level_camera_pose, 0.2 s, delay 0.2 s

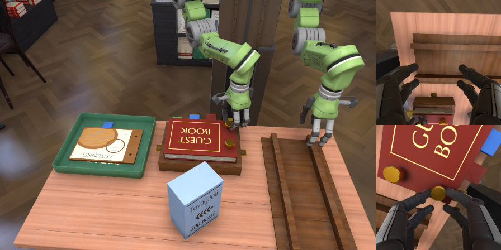R 161 671 710, 0 100 0, -35 0 94, 26, tips 18 -21 147, 18 21 148, -18 17 147, -18 -18 146. L 394 626 618, -1 100 1, -9 0 -100, 79, tips 18 48 146, 18 -48 146, -18 -48 147, -18 48 146. Base. Camera 1609, 0 69 72, 100 0 0
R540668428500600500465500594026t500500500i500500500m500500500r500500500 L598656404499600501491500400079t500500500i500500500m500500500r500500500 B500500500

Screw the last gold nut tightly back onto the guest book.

R540668428500600500465500594008t500536478i500451467m500457473r500542474 L598656404499600501492501400079
